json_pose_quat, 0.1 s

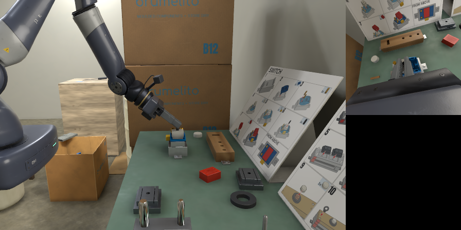R 541 179 94, 78 -5 -63, -3 -100 5, 8. Base. Camera 495 -627 329, 4 97 -25, 100 -4 -1
{"arm": {"position": [0.541, 0.179, 0.094], "rotation": [0.029, 0.902, -0.001, 0.431], "gripper": 0.008}, "base": [0.000, 0.000, 0.000]}

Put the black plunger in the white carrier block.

{"arm": {"position": [0.541, 0.178, 0.095], "gripper": 0.000}}
